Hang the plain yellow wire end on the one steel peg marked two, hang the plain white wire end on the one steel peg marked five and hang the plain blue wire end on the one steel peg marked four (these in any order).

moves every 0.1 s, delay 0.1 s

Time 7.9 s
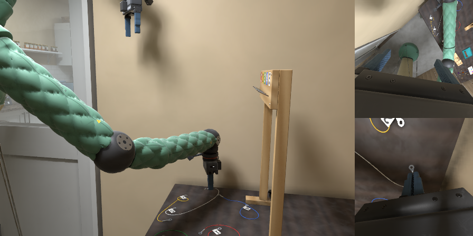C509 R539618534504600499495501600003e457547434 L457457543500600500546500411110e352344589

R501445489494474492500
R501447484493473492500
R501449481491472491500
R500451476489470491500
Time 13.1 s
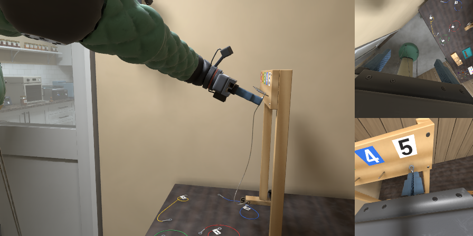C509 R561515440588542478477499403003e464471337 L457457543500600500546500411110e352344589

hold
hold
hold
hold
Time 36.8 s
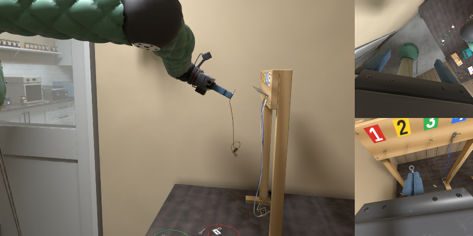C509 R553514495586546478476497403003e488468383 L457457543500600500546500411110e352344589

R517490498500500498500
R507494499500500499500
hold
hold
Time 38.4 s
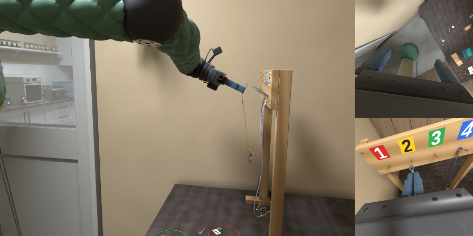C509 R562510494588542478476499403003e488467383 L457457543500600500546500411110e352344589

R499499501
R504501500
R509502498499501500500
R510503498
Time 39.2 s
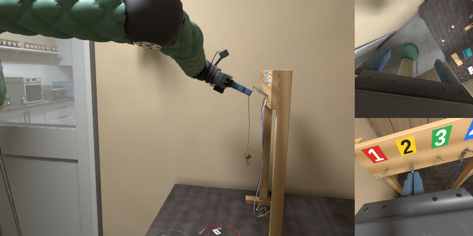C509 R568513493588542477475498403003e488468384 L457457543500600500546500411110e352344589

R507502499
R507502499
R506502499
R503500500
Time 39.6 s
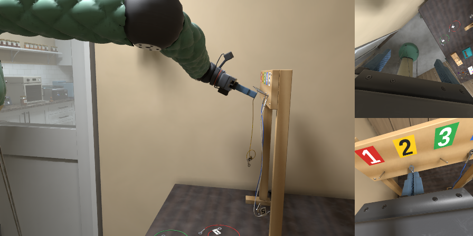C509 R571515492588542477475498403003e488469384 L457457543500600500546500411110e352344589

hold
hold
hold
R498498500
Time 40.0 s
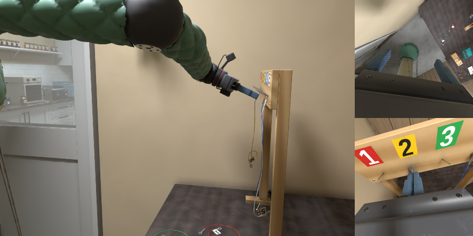C509 R573515492588542477475498403003e488469385 L457457543500600500546500411110e352344589

hold
R498498500500500500517
hold
hold
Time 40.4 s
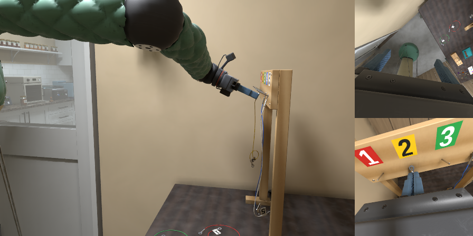C509 R573515491588542477475498403003e488469384 L457457543500600500546500411110e352344589

R498498501
hold
R493496502
R484492503e502496506
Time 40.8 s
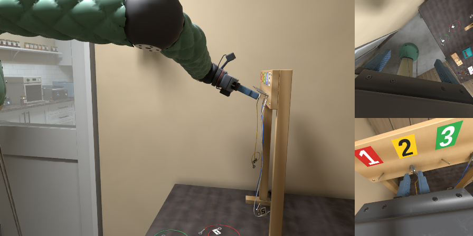C509 R573515491588542477475498403020e488469385 L457457543500600500546500411110e352344589

R476487505e502496506
R469484507e502498506
R463487508
R459490509500500500540
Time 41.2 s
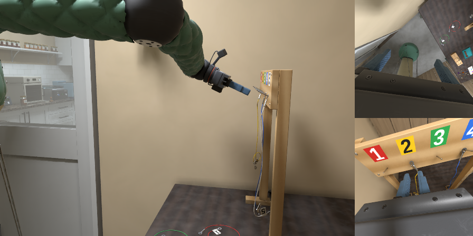C509 R564511493588542477475498403020e488467384 L457457543500600500546500411110e352344589

R458494509500500500540
R462497508500500500540
R469498507500500500540
R477499505500501500540
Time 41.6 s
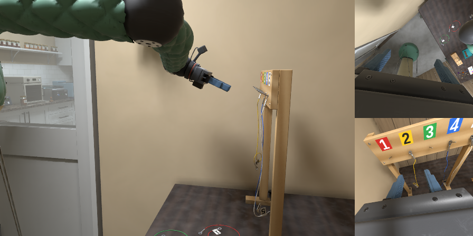C509 R547509497588542478476498403060e489467384 L457457543500600500546500411110e352344589

R487499503500501500530
hold
hold
R498498500
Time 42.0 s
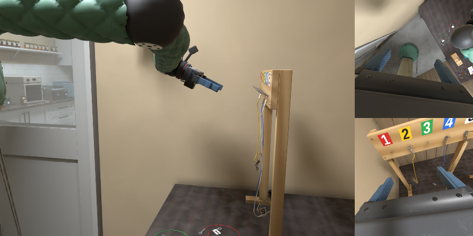C509 R541509498588542477475499403110e489468386 L457457543500600500546500411110e352344589

hold
hold
hold
hold
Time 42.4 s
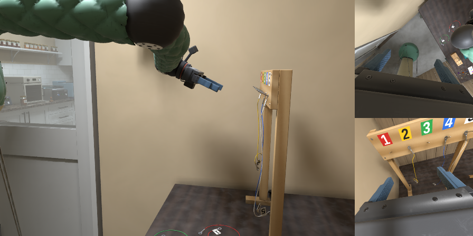C509 R541509498588542477475499403110e489468386 L457457543500600500546500411110e352344589

hold
hold
hold
hold
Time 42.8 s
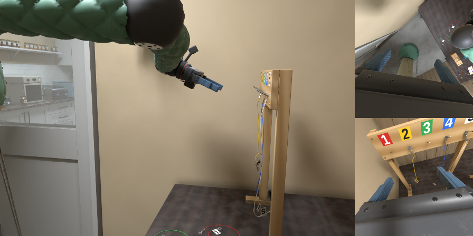C509 R541509498588542477475499403110e489468386 L457457543500600500546500411110e352344589

hold
hold
hold
hold
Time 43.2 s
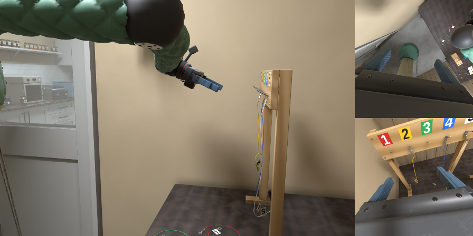C509 R541509498588542477475499403110e489468386 L457457543500600500546500411110e352344589

done
